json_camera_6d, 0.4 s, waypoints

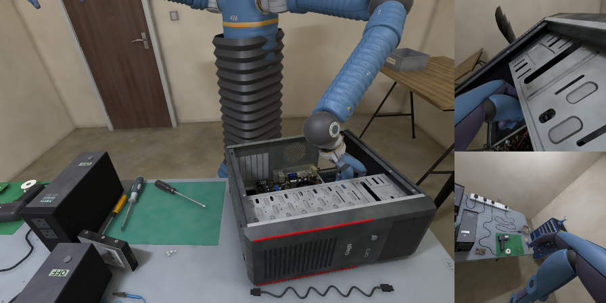R -557 -501 805, 10 83 55, -76 42 -50, 116, tips 15 -27 139, 23 111 142, 6 111 142, -11 112 137. L 332 136 693, -1 92 40, -98 7 -20, 1, tips 17 -30 144, 16 -56 143, 6 -35 81, -9 -31 70. Camera 598, -9 -83 -55
{"right": {"position": [-0.557, -0.501, 0.805], "rotation": [0.644, 0.372, -0.669, -0.759, 0.420, -0.497], "gripper": 0.116, "thumb": [0.015, -0.027, 0.139], "index": [0.023, 0.111, 0.142], "middle": [0.006, 0.111, 0.142], "ring": [-0.011, 0.112, 0.137]}, "left": {"position": [0.332, 0.136, 0.693], "rotation": [0.209, 0.389, -0.897, -0.978, 0.075, -0.196], "gripper": 0.001, "thumb": [0.017, -0.030, 0.144], "index": [0.016, -0.056, 0.143], "middle": [0.006, -0.035, 0.081], "ring": [-0.009, -0.031, 0.070]}}

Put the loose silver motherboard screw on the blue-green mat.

{"right": {"position": [-0.557, -0.502, 0.805], "rotation": [0.643, 0.371, -0.670, -0.760, 0.420, -0.497], "gripper": 0.116, "thumb": [0.015, -0.027, 0.139], "index": [0.023, 0.111, 0.142], "middle": [0.006, 0.111, 0.142], "ring": [-0.011, 0.111, 0.137]}, "left": {"position": [0.336, 0.160, 0.700], "rotation": [0.209, 0.385, -0.899, -0.978, 0.075, -0.195], "gripper": 0.000, "thumb": [0.015, -0.028, 0.144], "index": [0.015, -0.056, 0.143], "middle": [0.006, -0.035, 0.082], "ring": [-0.008, -0.032, 0.070]}}
